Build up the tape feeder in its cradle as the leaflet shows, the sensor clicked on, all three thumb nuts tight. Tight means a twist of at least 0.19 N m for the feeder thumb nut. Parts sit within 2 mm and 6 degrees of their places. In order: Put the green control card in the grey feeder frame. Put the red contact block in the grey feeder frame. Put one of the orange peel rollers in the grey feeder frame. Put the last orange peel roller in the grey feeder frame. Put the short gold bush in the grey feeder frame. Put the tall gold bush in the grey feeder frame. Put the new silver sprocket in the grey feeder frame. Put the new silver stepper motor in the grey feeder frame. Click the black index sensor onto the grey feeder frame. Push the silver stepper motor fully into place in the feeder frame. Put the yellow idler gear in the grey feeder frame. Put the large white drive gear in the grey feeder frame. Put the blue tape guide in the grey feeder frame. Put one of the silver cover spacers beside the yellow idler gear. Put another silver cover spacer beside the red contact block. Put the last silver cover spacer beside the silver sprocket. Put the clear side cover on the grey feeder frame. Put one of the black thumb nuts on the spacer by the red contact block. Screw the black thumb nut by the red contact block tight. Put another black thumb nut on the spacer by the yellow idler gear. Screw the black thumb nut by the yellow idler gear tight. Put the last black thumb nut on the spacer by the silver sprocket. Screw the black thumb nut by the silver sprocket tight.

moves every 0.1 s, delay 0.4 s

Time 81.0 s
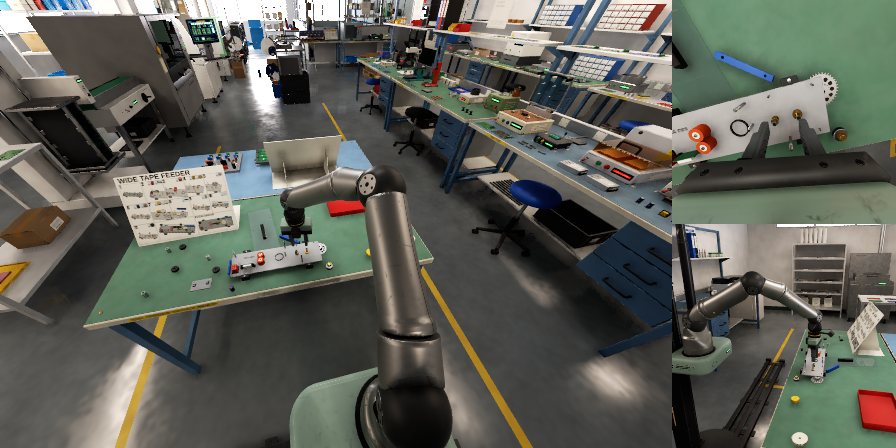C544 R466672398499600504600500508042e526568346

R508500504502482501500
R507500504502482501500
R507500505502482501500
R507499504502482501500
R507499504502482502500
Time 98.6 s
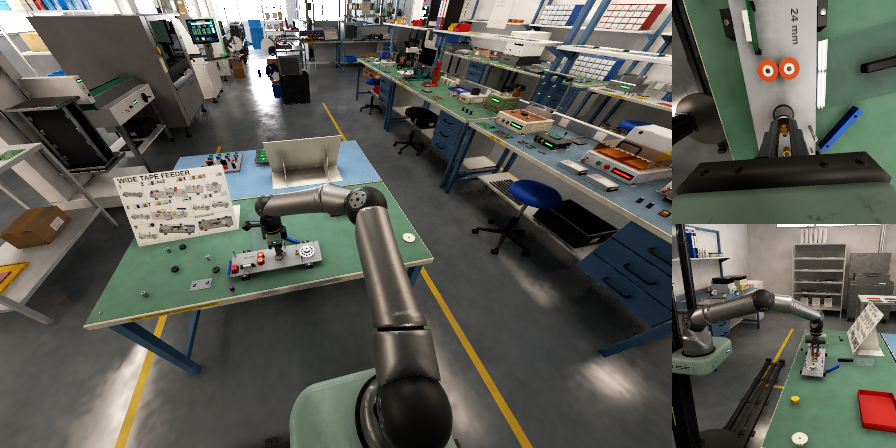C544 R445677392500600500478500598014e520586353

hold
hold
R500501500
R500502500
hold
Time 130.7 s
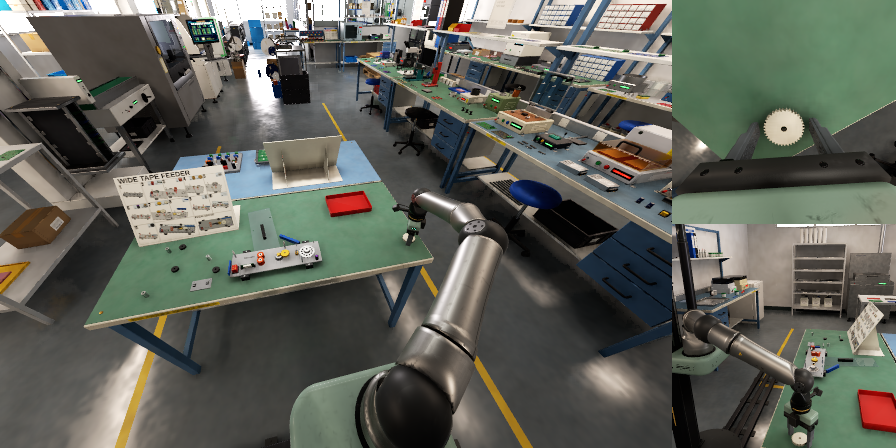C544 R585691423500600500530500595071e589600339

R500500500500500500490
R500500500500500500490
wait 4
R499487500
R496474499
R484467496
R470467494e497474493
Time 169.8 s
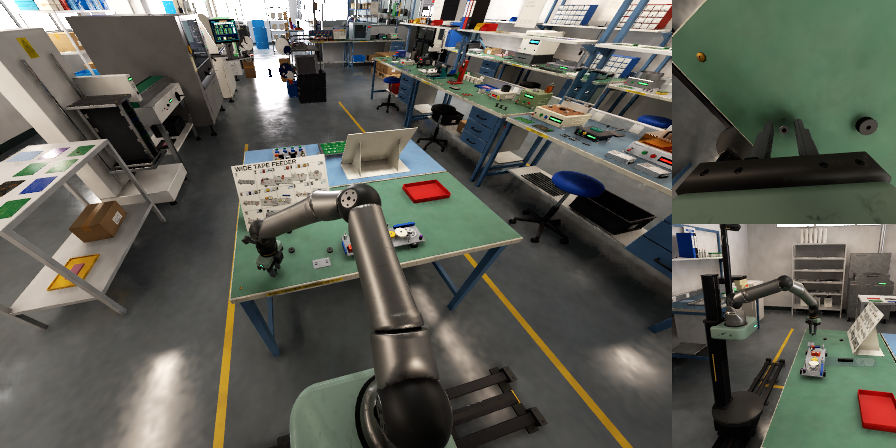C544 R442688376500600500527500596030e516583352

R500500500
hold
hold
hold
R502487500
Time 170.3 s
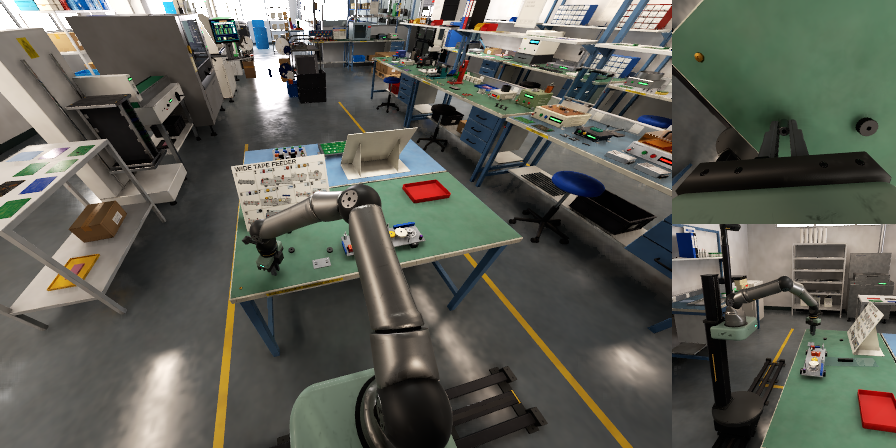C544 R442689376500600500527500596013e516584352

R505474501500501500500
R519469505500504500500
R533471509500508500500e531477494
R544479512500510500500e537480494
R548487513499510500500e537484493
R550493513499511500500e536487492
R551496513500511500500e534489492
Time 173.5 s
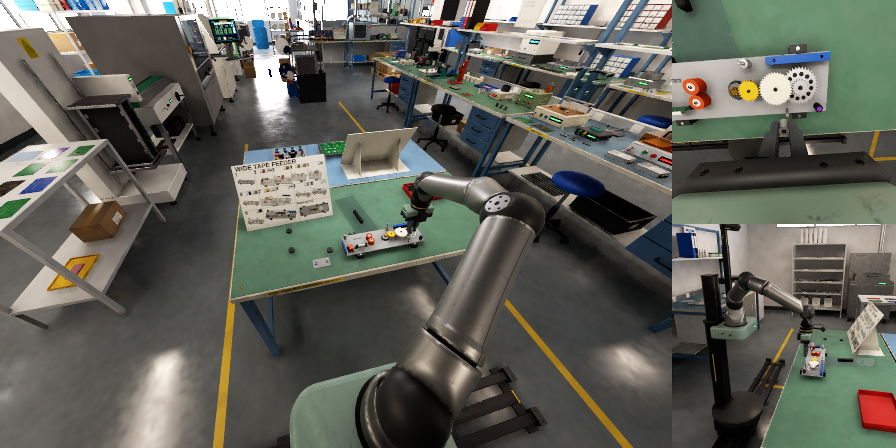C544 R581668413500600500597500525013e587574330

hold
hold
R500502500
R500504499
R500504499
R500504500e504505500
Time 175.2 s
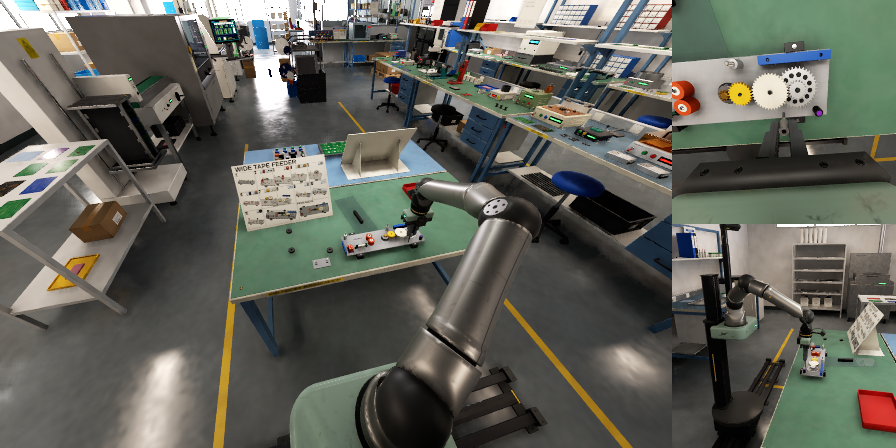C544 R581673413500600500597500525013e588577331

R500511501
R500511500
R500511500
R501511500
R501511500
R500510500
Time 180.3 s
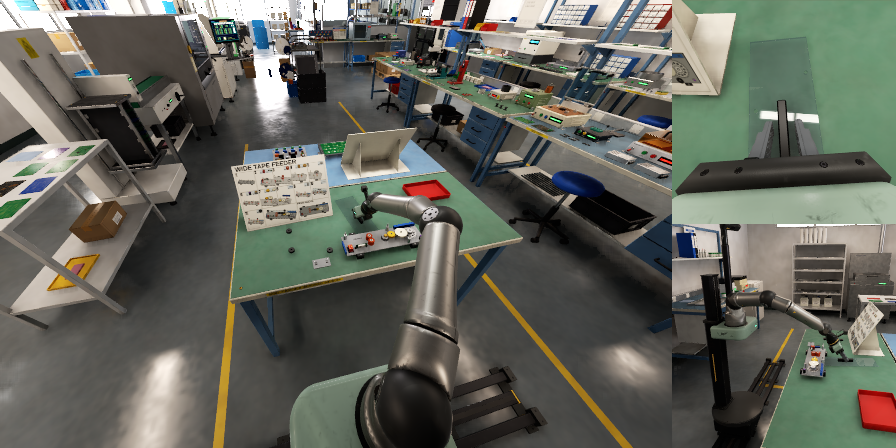C544 R529688459477581554592500539030e568599351

hold
hold
hold
hold
R498500508
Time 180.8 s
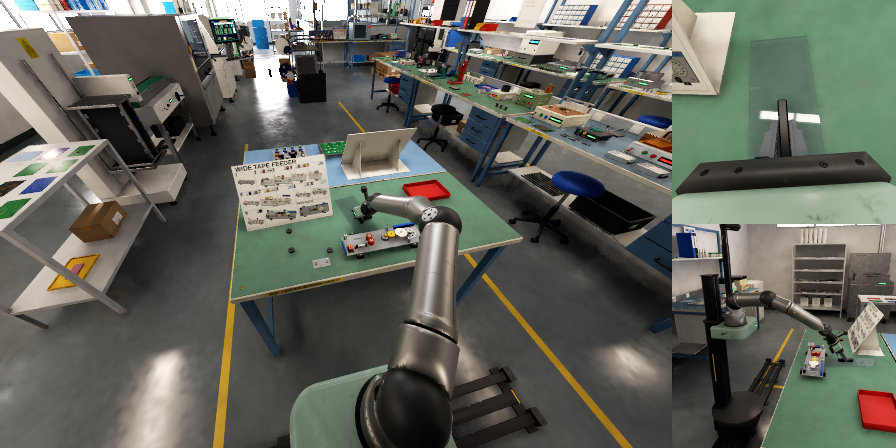C544 R529688459477581554592500539014e568599351

R496499516
R495499519
R496499519
R496499519
R495499519
R495498519
R496498518
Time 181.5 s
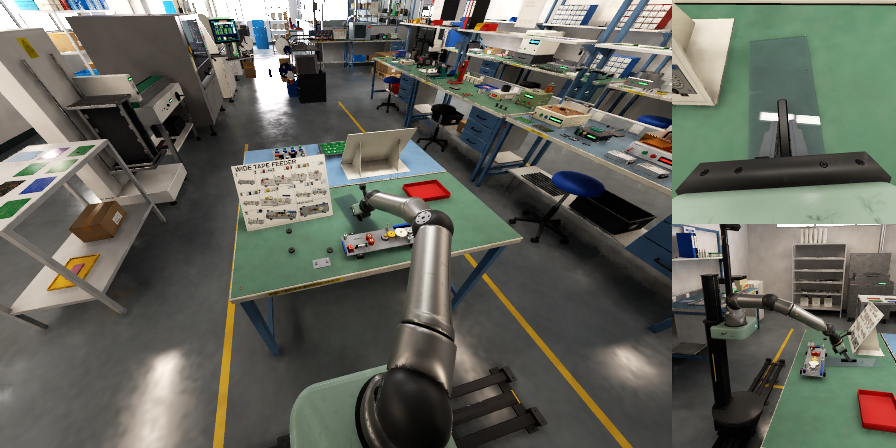C544 R528688465477581554592500539014e564605353

R498499511
R499497504
R500485501
R500472500500501500500
R503460497500504500500e513469496
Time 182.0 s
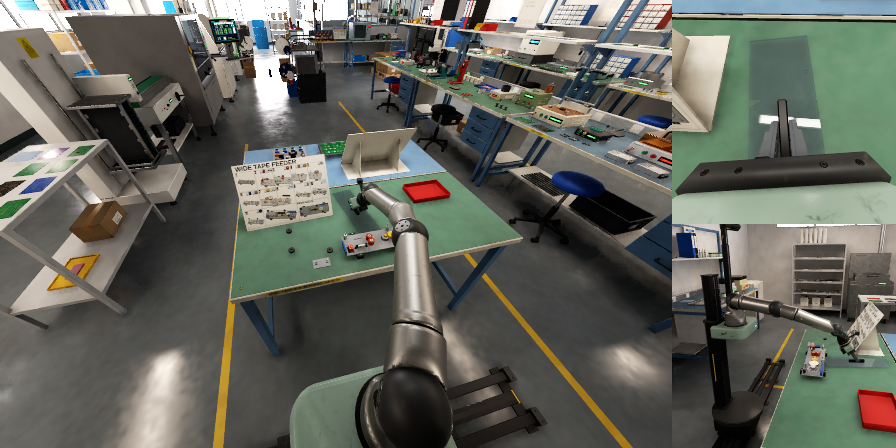C544 R525688475477581554592500539014e552617357

R505456493500507500500
R507466487500512500500
R510481482500516500500
R512492479500518500500
R513497479500518500500
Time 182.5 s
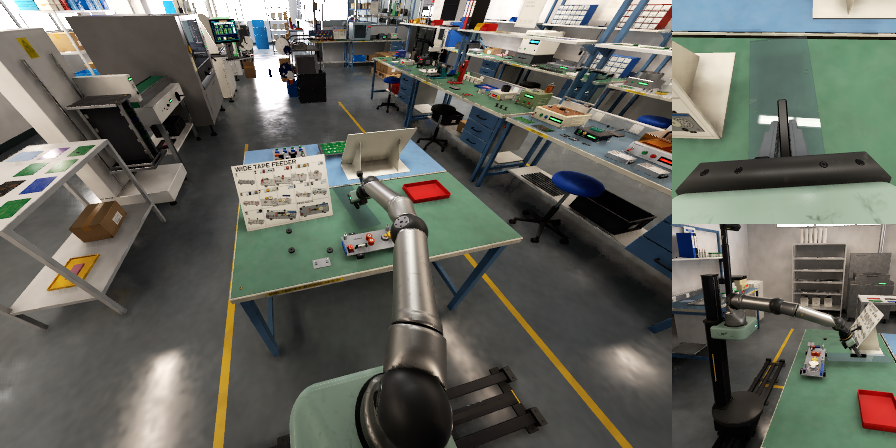C544 R525677476479581555593500536014e554610356

R512499480500518500500
R512499479499519501500
R512499479499519501500
R512499479500519500500e480478493
R512499479500519500500
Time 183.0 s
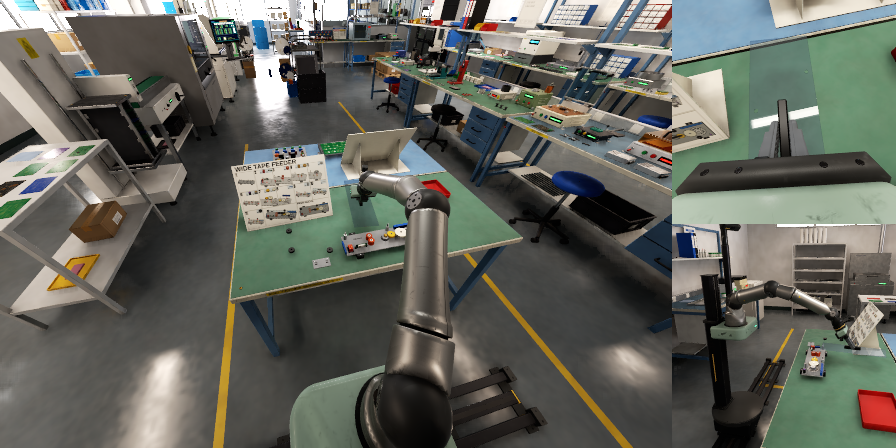C544 R531667466496580559600499507014e555585351

R512498478500518500500
R511499478500518500500
R511499478499519500500
R512499479499519500500
R512499478500518499500
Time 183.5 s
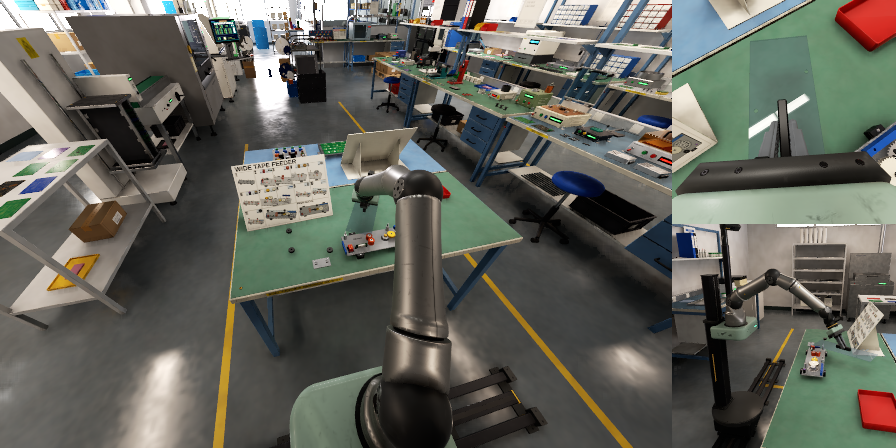C544 R537666456515581557597500474014e545570346

R511499478500518499500
R510499478500519500500
R511499477500519500500
R511498477500518500500e497496497
R511499477500518500500
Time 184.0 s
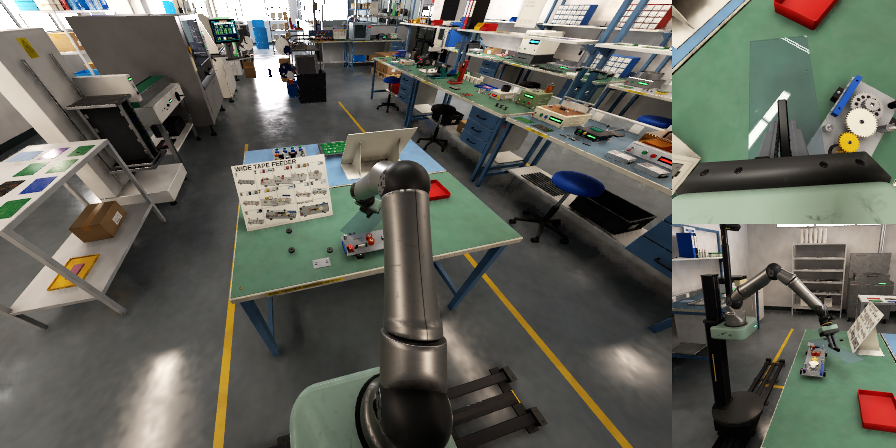C544 R544666443534581548581500442014e535564343

R512500478500518500500
R510500478499518500500
R510501478499518500500
R508506482500514500500
R505510488500509500500
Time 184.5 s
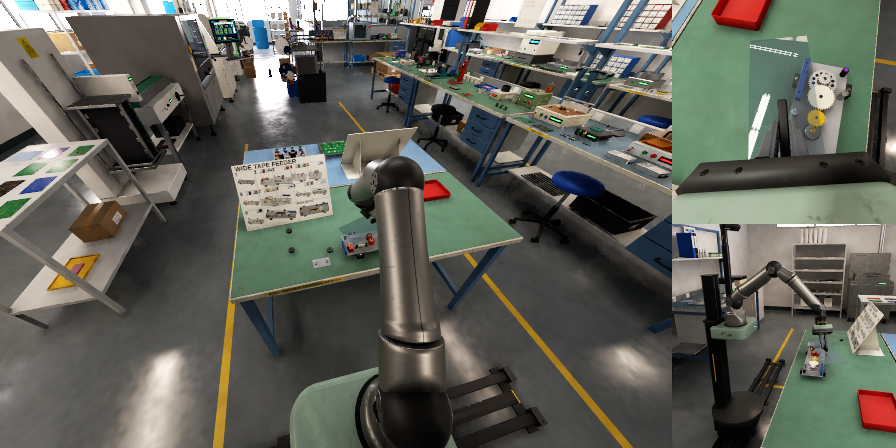C544 R551665429550581531552501415014e531561341

R502511494500505500500
R501509498
R500505500
hold
hold
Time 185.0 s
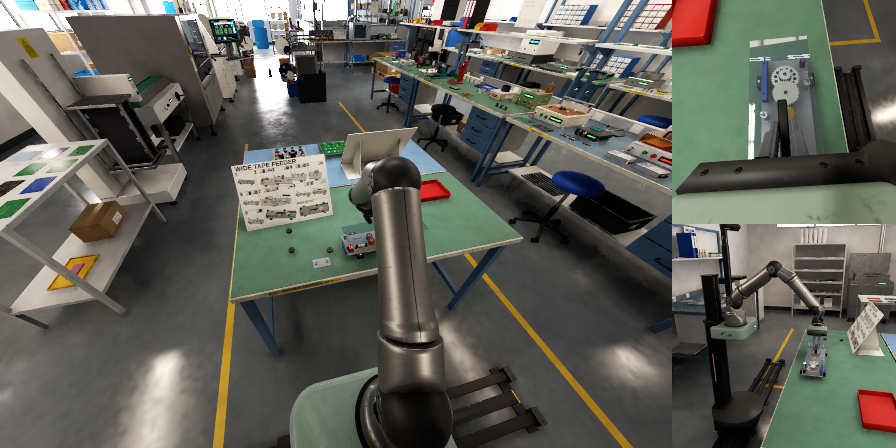C544 R556667419557581516527500404014e530561342

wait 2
R500501500
R500503500
R500504500
R500504500
R500503500
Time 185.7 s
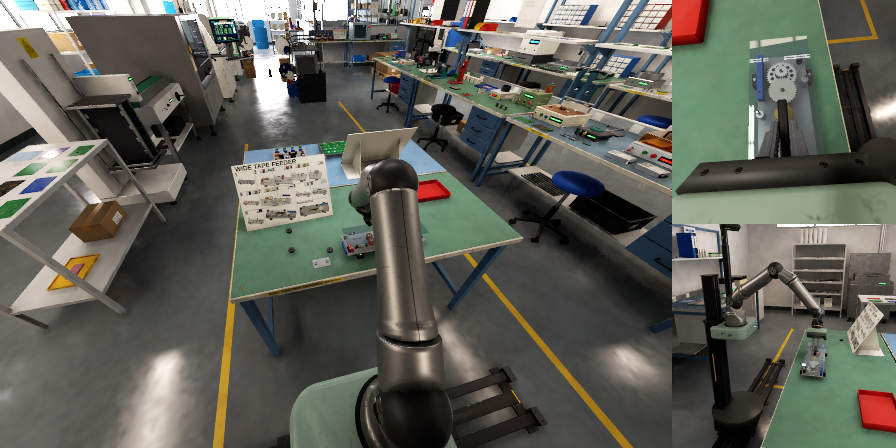C544 R556670418557581514524500403014e530563343

hold
hold
hold
R500503500
R500507500
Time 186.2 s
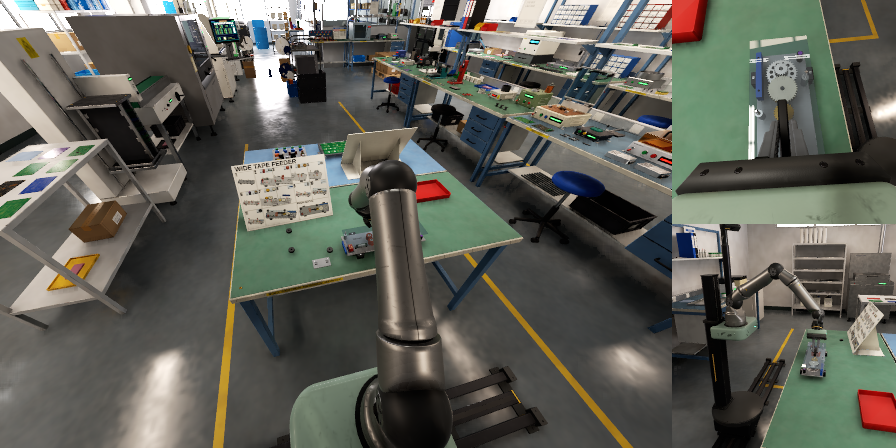C544 R556672419557581514524500403014e529564343

R500508500
R500507500
R500504500
hold
hold
R500501500500500500515
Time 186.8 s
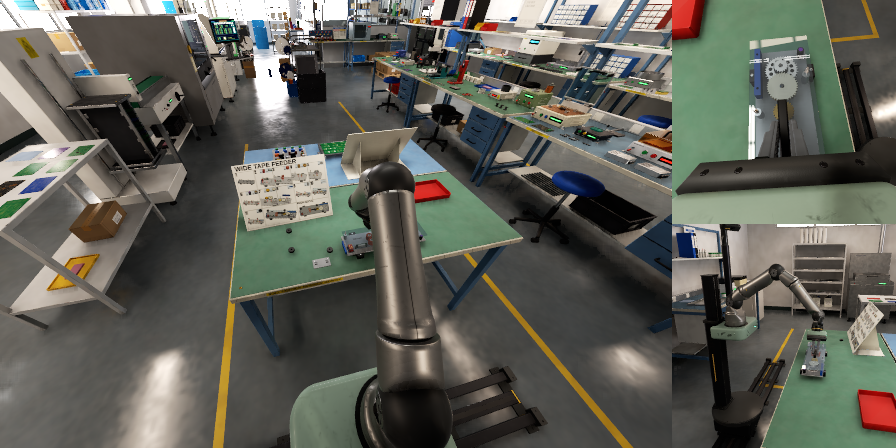C544 R556675419557581514524500403014e529566344

R500500500500500500507
hold
hold
hold
hold
hold
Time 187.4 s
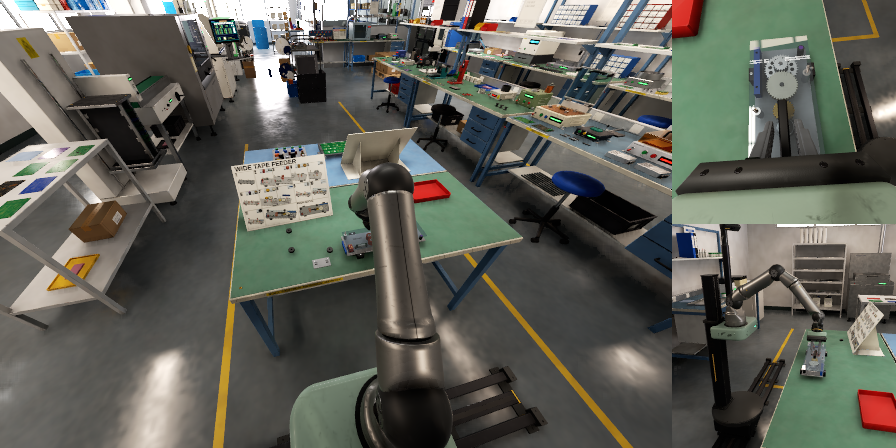C544 R556676419557581514524500403029e529566345

R497488500500499500500e504492496
R491478499500497501500
R474483497499492505500
R455494496497487508500
R447500495496485508500
R446501494496485508521
R446502494495485509500e500495496
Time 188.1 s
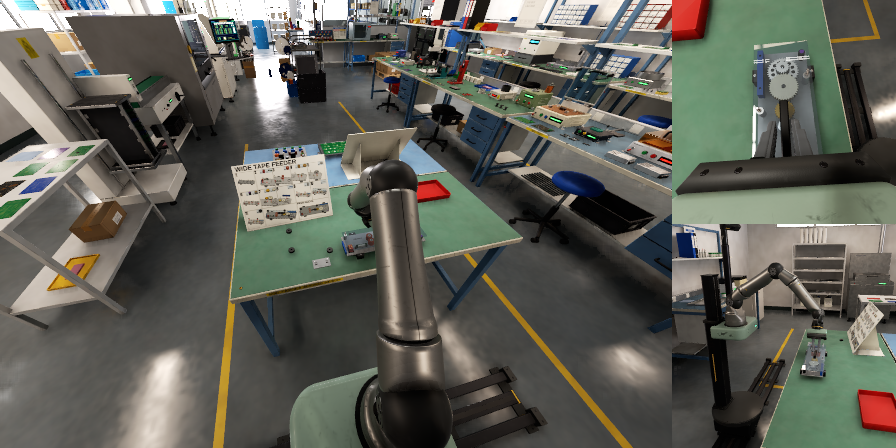C544 R554671418556581516526500404021e530563343

R447502494495485508500e502498498
R448502494495485508500
R447502493494484508500
R447501493494484507500
R447502493493485507500
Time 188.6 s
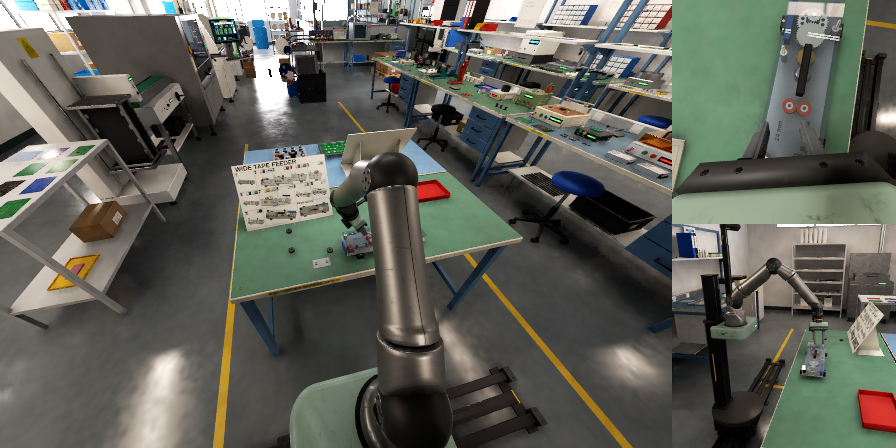C544 R526670415537590523552500414042e527557338

R447502492493485506500e498512509
R448502492493485506500
R449501492492485506500
R448501492491485505500
R448502491491484504500
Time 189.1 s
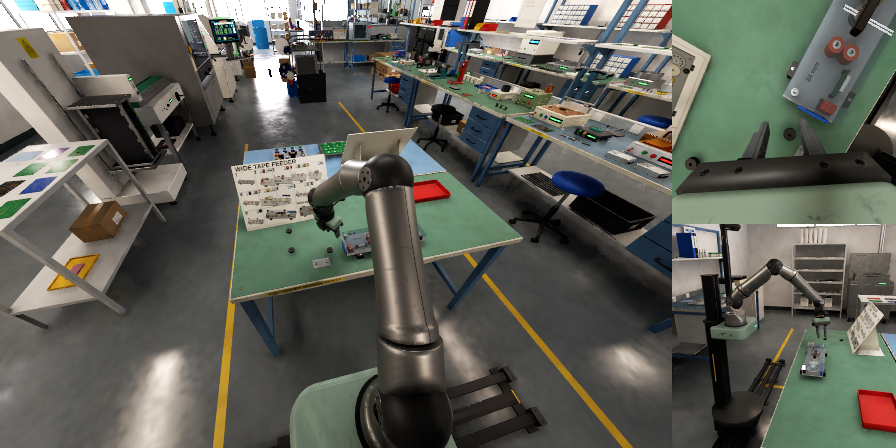C544 R497671412518596520575500434042e525559340

R450503491492485504500
R459505493494488503500e485523510
R471507496495491502500
R485508498
R495508499
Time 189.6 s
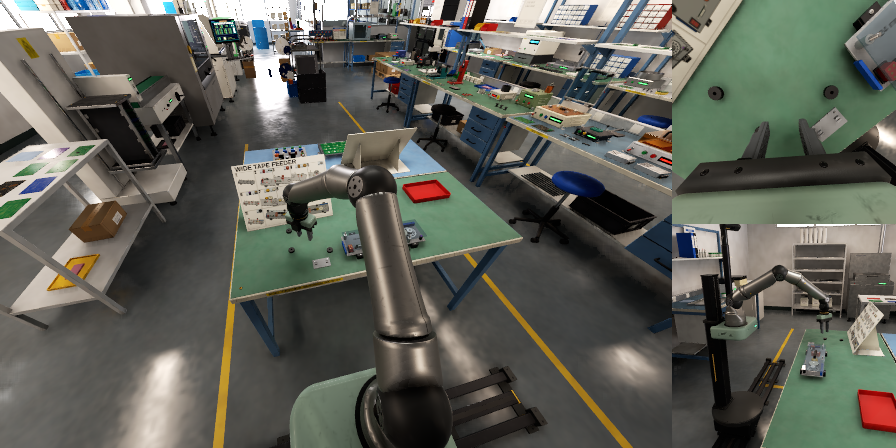C544 R467671407504600507591499459042e520569345

R500505499
hold
hold
hold
hold
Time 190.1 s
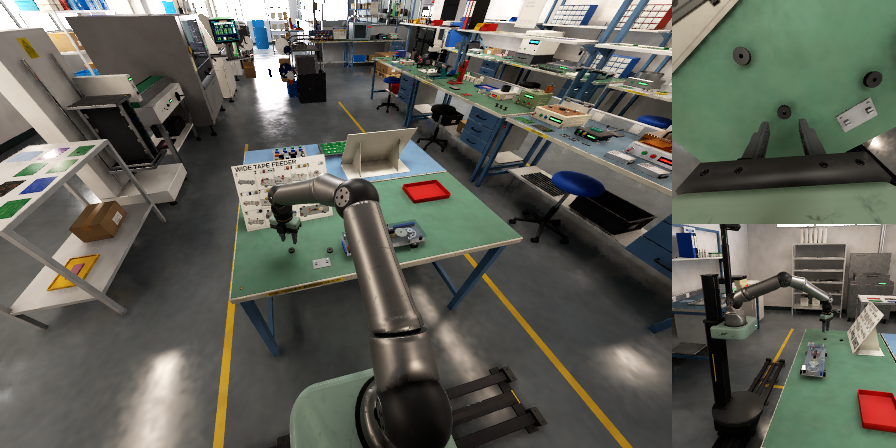C544 R454675404501600500596500472042e514578349

R500513500
R501526500
R501530500
R501527500
R500519500
R500511500
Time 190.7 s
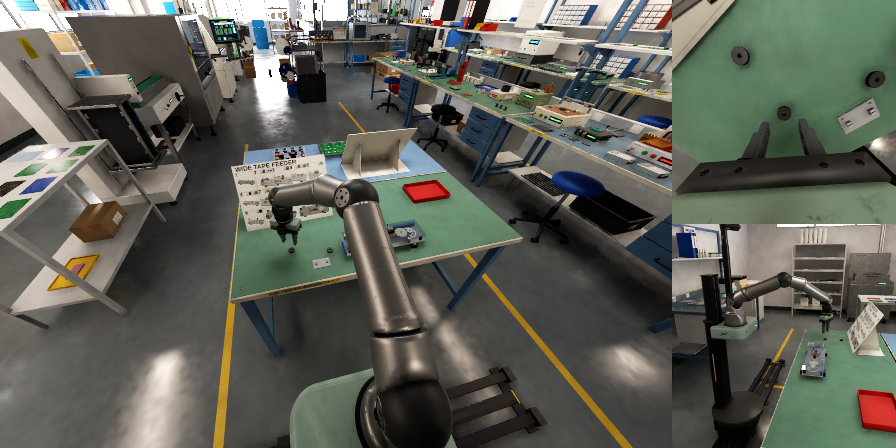C544 R454676404500600501596500472042e513579349

R500504500
hold
hold
R500500500500500500460
R500500500500500500460
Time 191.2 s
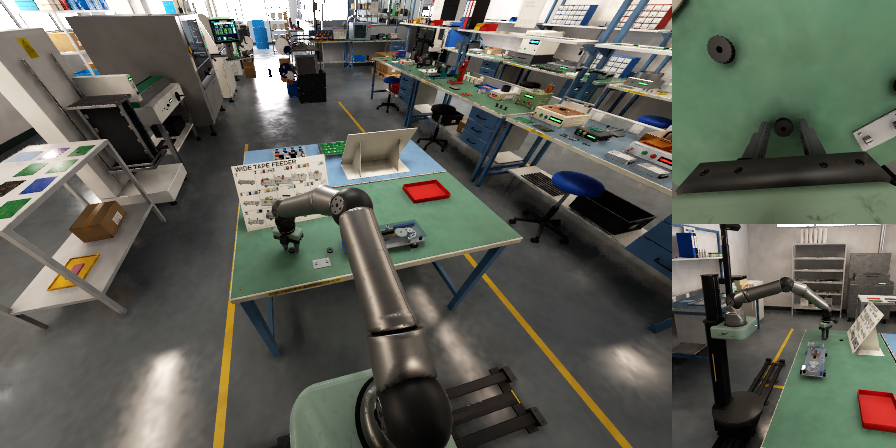C544 R454690404500600500596500472042e511586351

R500500500500500500466
hold
hold
hold
hold
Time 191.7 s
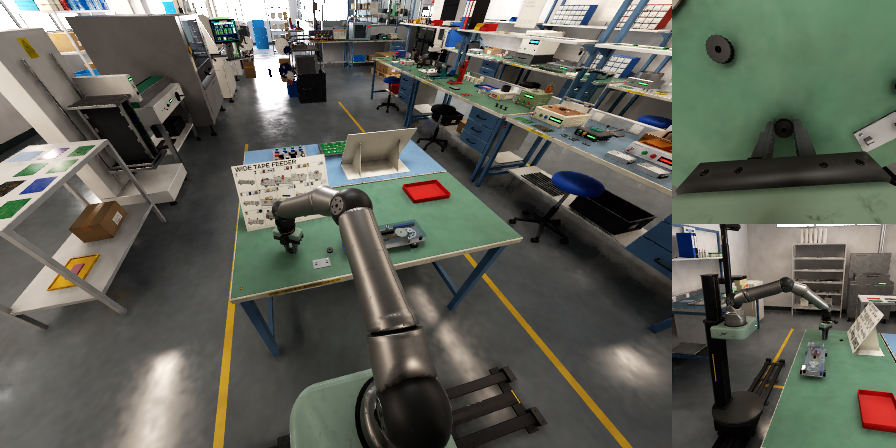C544 R454691404500600500596500472025e511586351

hold
R501486500500499500500
R505472501500497500500e511485497
R519466504500493500500
R534468508500488500500
R543476509499484500500
R547485510499482500500
R548491512500481500500
R549492511500481500500e537496498
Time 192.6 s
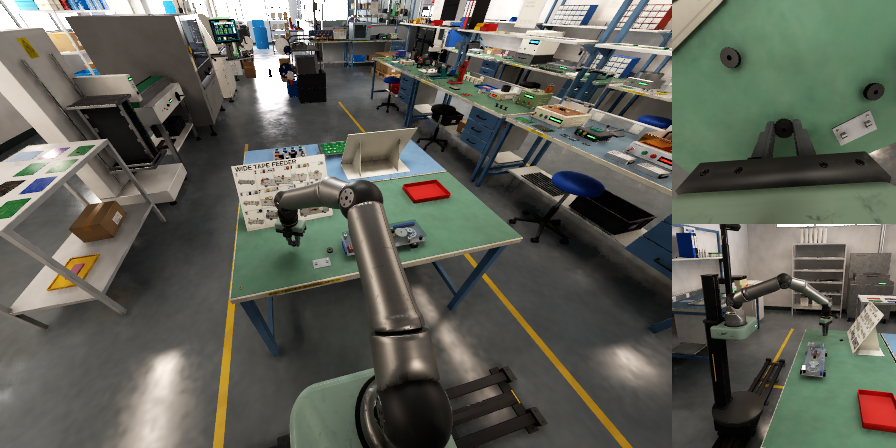C544 R460679406500600501598500480025e516580350

R549492511500481500500e537498497
R549493511500481500500e535499496
R548493511500482500500e533500496
R547495511500482500500e530502496
R537501509500485499500e523505497
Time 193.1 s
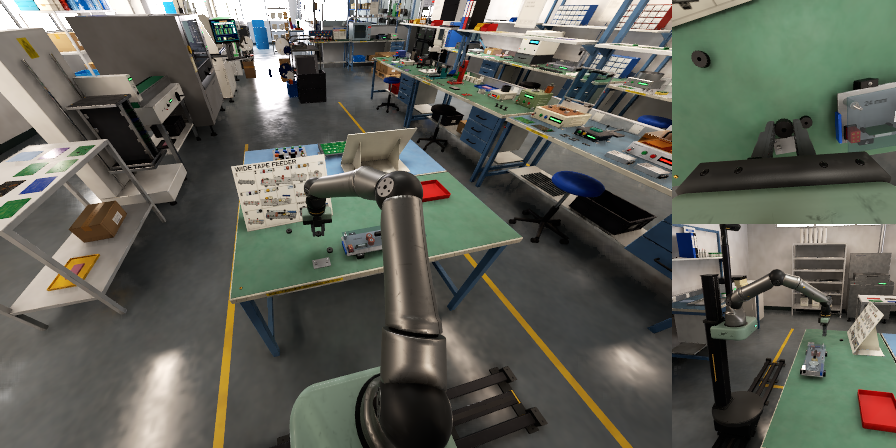C544 R484672411500600501599500512025e536573349

R525508505500490499500
R512510503
R505509501500499500500
R500505500
hold
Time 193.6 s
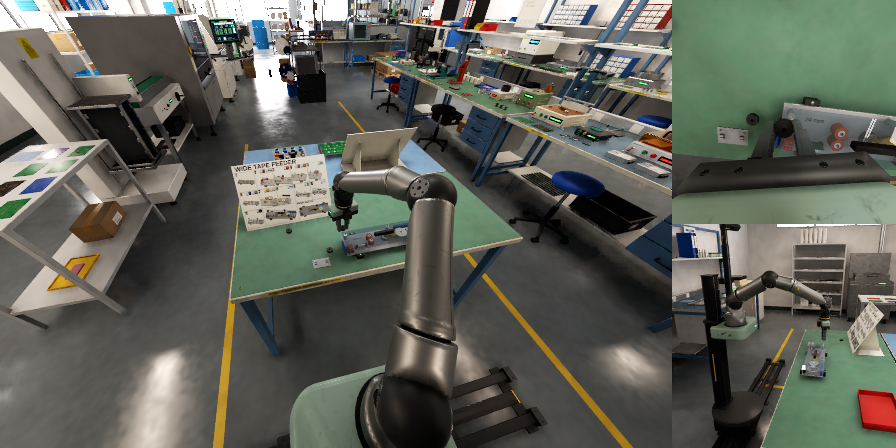C544 R510669417500600501589500546025e553574347

hold
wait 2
R500502500
R500504500
R500504500
R500504500
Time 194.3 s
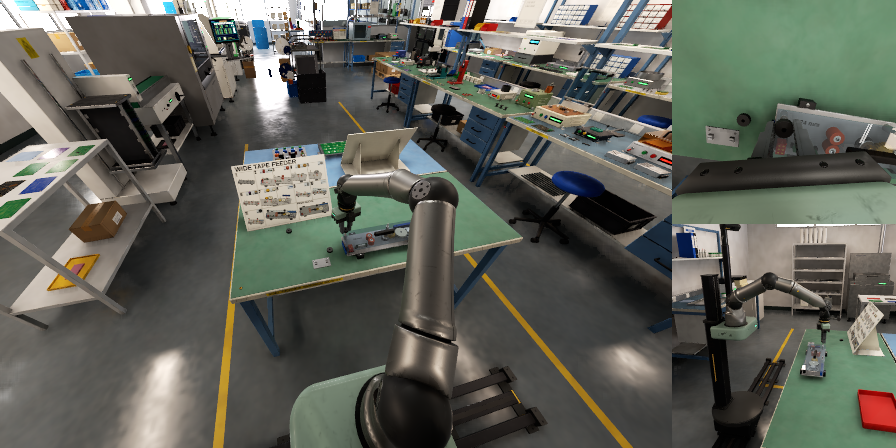C544 R512673417500600501588500548025e555576347

hold
hold
hold
R500504500
R500508500
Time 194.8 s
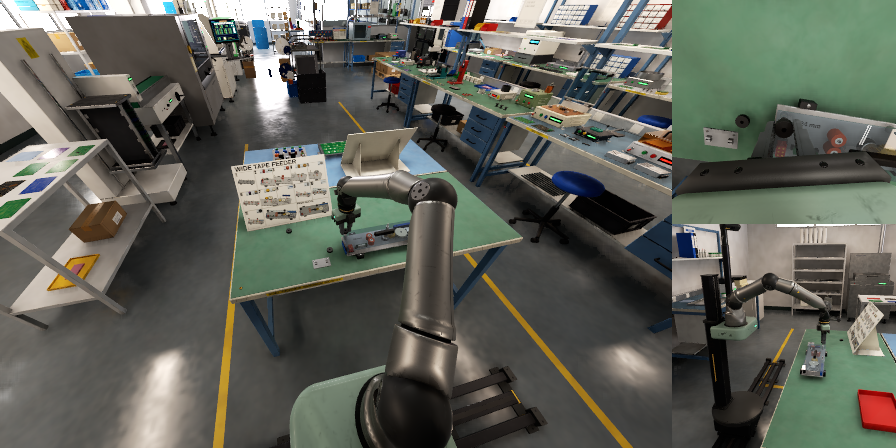C544 R512675417500600501588500548025e555577348

R500506500
hold
hold
R500501500500508500500
R500501500500518500500
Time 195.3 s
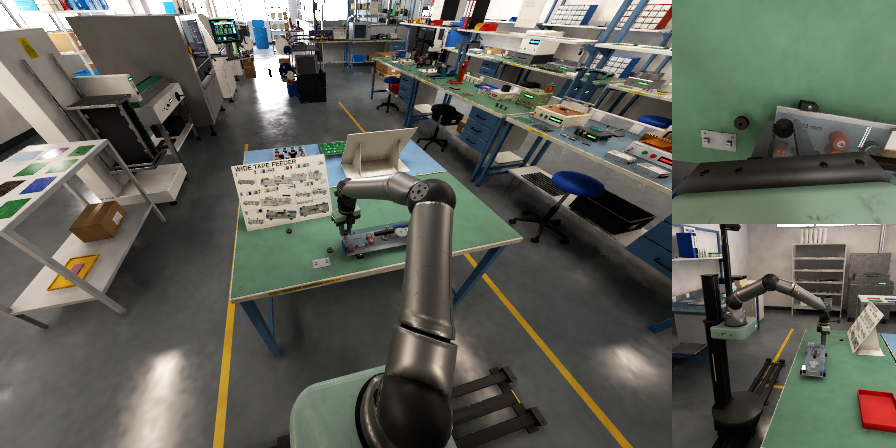C544 R512676417500600501588500548025e555578348

R500502500500532500500
R500502500499545500500e490494499
R500502500499550500500
R500502500500551500500
R500502500500551500500e487492498
R500502500500552500500
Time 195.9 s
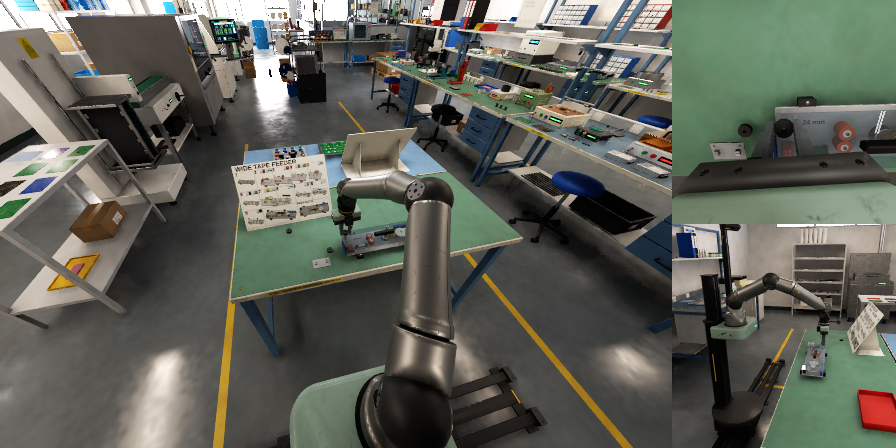C544 R512676418500600501595500530025e552576348

R500502500500552500500
R500502500500551500500e487494498
R500502500500551500500
R500502500500552500500
R500502500500552500500e485495498
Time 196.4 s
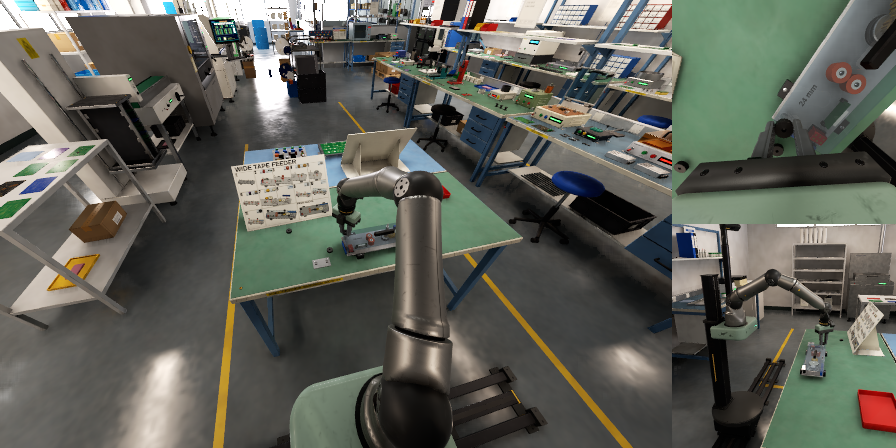C544 R512676418500600500579500439025e545572347

R500502500500551500500
R500502500500551500500
R500502500500552499500e484498499
R500502500500552499500e479498498
R500502500500549500500e467497496
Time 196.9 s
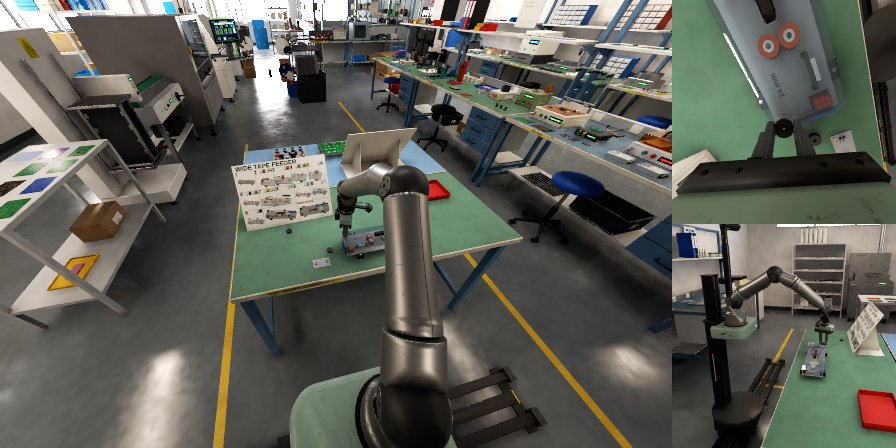C544 R512676418500600500482500402025e537568346

R500502500500539500500e465499496
R500502500500527499500e467502496
R500502500500514499500
Re491502499
hold
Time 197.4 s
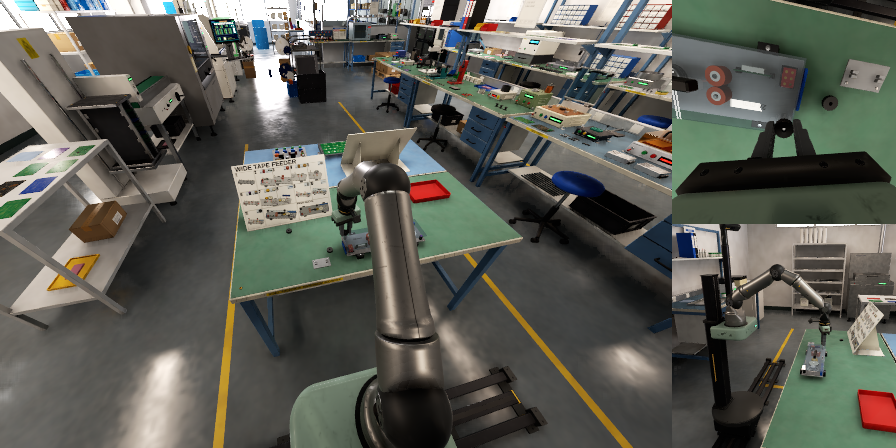C544 R512676418500600500408500460025e525566345

R500502500500500500500
hold
R500502500500499500514
R500502500500492500507e497501500
R500502500500483500500
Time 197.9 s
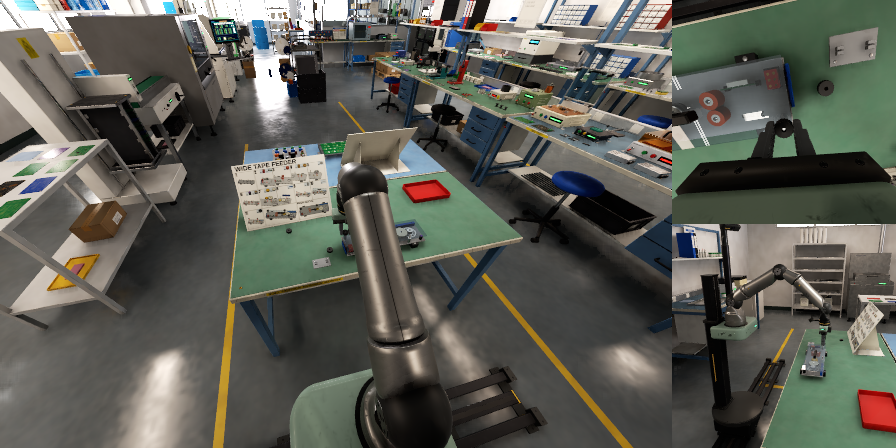C544 R512676418500600500401500484025e516566343

R500500500500468500500
R501499500500454500500
R500500501500449500500
R500500500500449500500
R500500500500449500500
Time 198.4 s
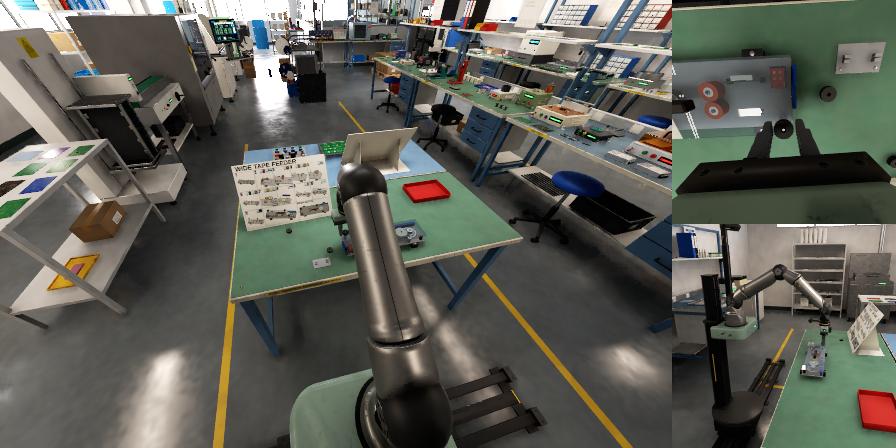C544 R512677417500600500406500465032e516567343

R500499500500448500500
R500500500500448500500
R500500500500449500500
R500500500499449500500
R500500500499448500500
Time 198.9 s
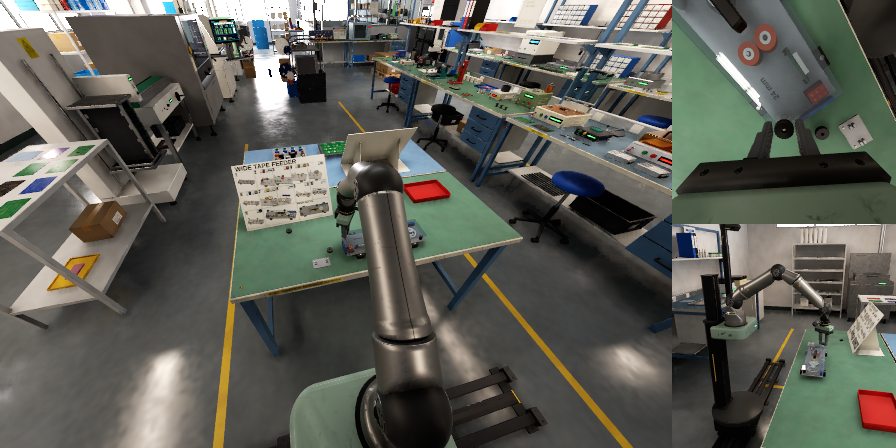C544 R512677418500600500477500403032e523566344

R500500500500448500500
R500499500500449500500e519504502
R500499500500449500500
R500500500500449500500
R499500500500448500500
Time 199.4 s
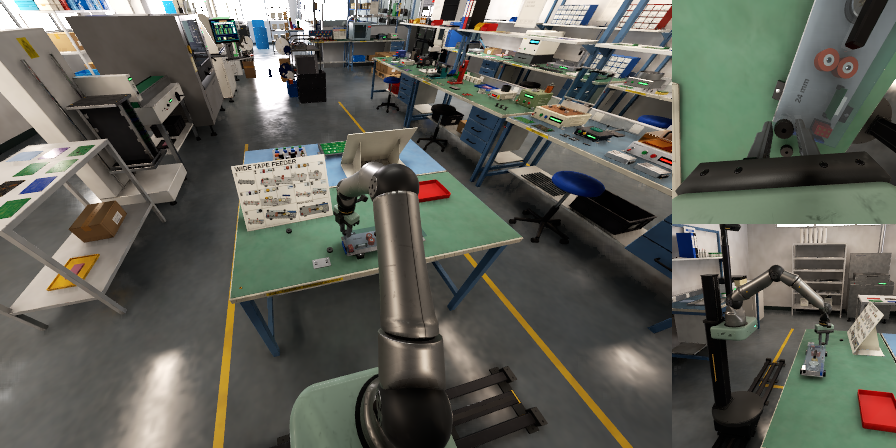C544 R512677418500600500570500428032e532567345

R500500500499448500500
R501500500500449500500
R500500500500449500500e517508502
R500500500500449500500
R500500501500448500500
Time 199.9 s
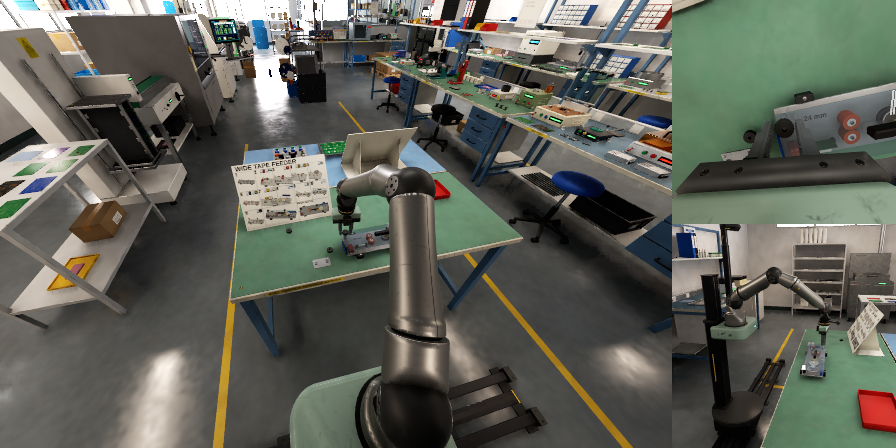C544 R512676417500600500598500521032e541569346

R500500499500448500500
R500500500500449500500
R500500500500449500500e514511502
R499500500500448500500
R500500500500448500500
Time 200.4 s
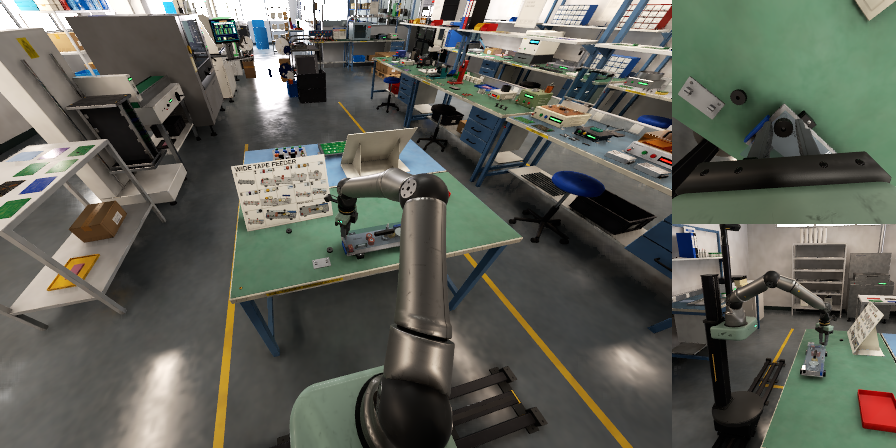C544 R512676418500600500545500589032e549574348

R500500500500449500500
R500500500500449500500e512511501
R500500500500450500500
R501500500500461500500
R500500500500475500468
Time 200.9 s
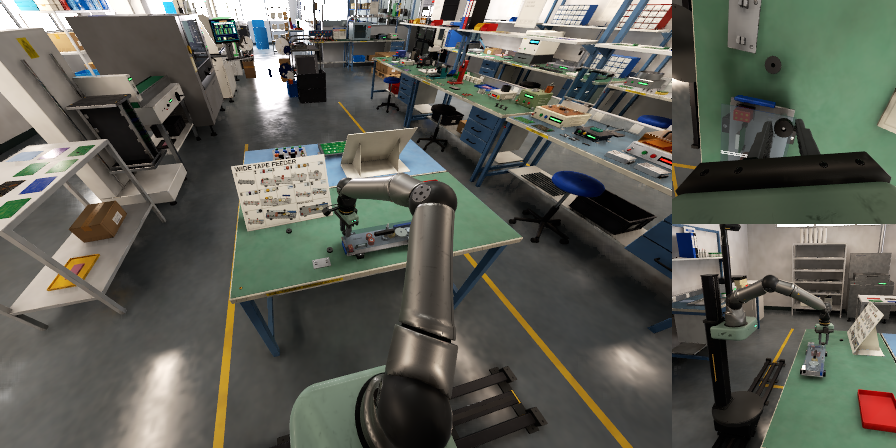C544 R512676417500600500448500586032e556579348

R500500500501494500500
R500500500501513500500
R500500500500532500500e495496500
R500500500500546500500
R500500500500551500500
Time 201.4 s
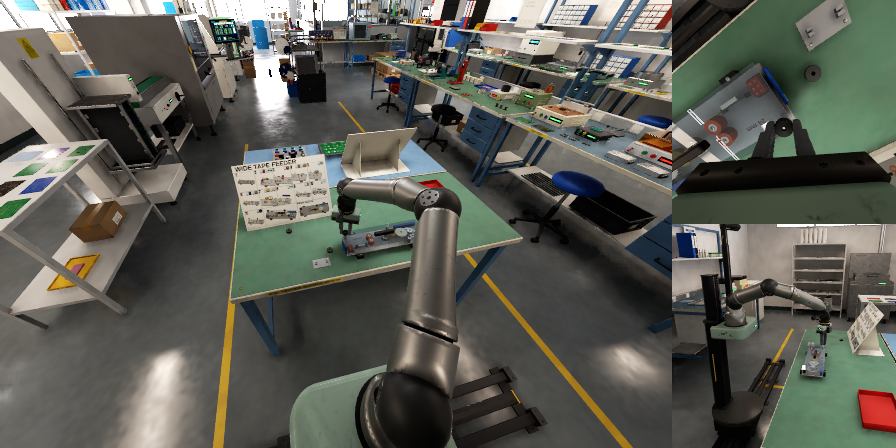C544 R512676417500600500403500523025e561584349

R500500500500551500500
R500500500500551500500e490492500
R500500500500552500500
R500500500500552500500
R500500500500552500500
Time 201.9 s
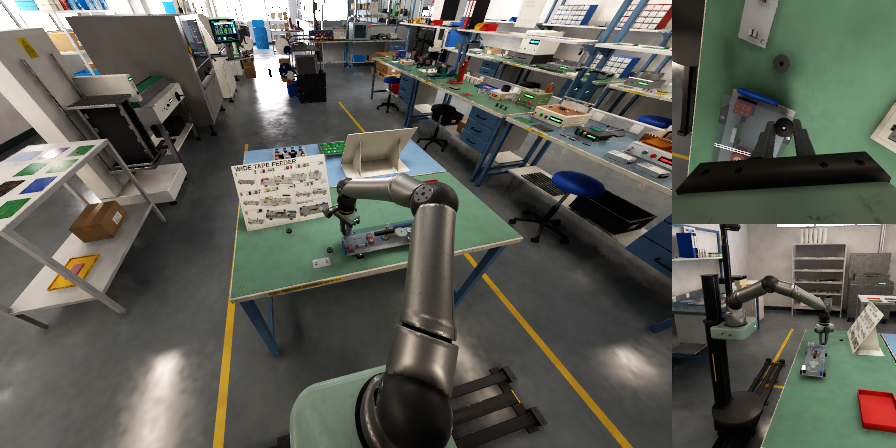C544 R512676417500600500436500577025e557580348

R500501500500552500500
R500501500500551500500e488493499
R500501500500551500500
R500501500500552500500
R500501500500552500500
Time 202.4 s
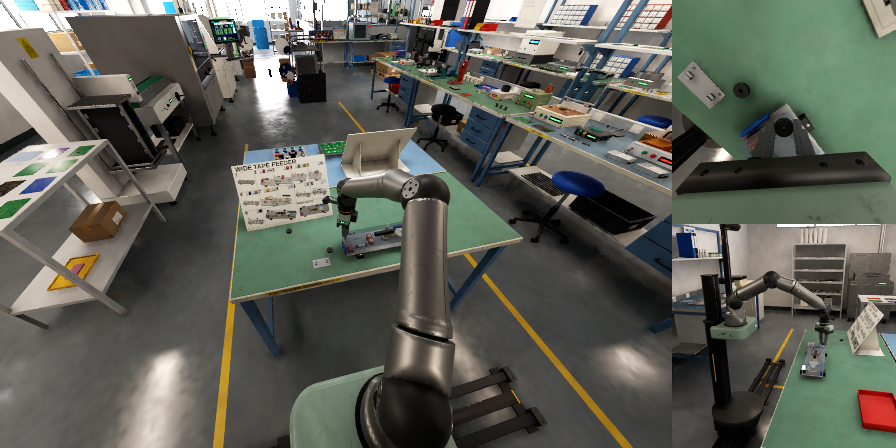C544 R512676417500600500540500592025e550575348

R500501500500551500500
R500501500500551500500e487495498
R500501500500552500500
R500501500500552500500
R500501500500551500500
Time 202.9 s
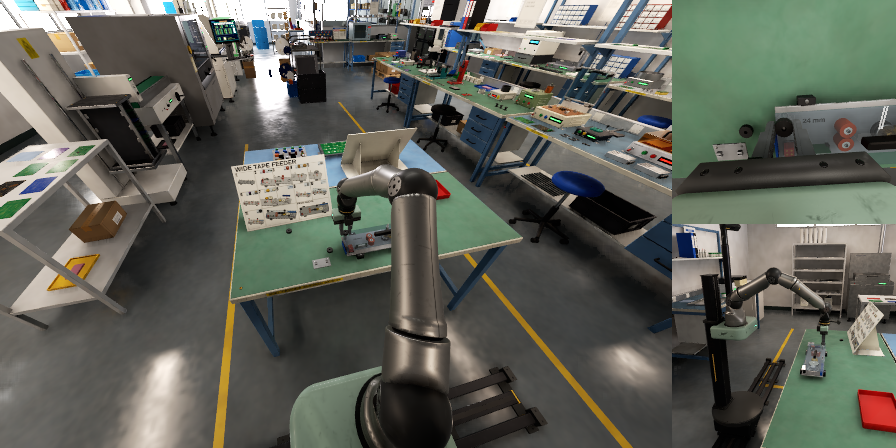C544 R512676417500600500599500516025e542570347

R500501500500551500500
R500501500500552500500e486497498
R500501500500552500500
R500501500500551500500
R500501500500551499500
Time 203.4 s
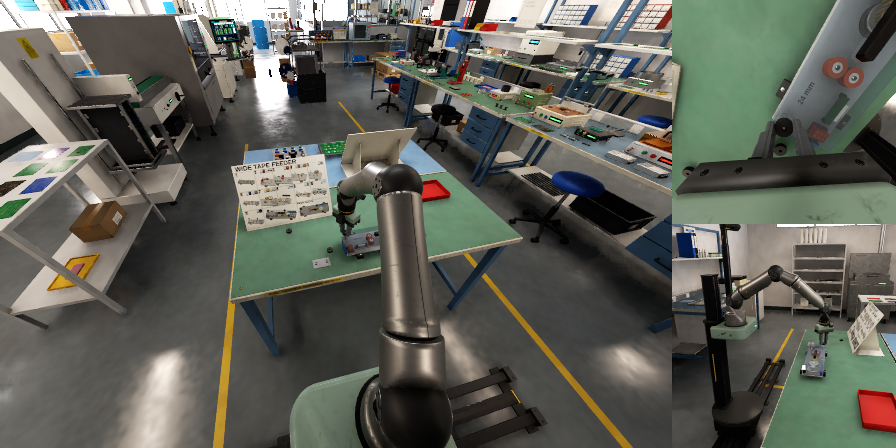C544 R512676417500600500567500426025e534567346

R500501500500552499500
R500501500500552500500e486500498
R500501500500551500500
R500501500500551500500
R500501500500550500500
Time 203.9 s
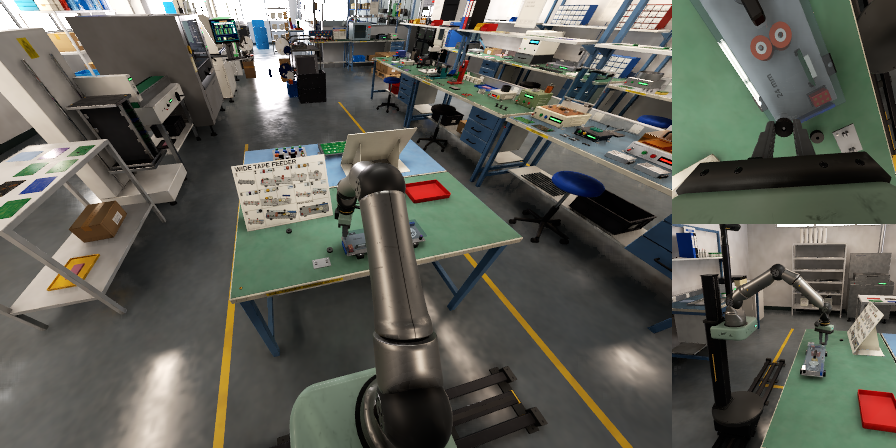C544 R512676418500600500473500404025e524566344

R500501500500539500500e481503498
R500501500500526500500e481504497
R500501500500513500500
hold
hold
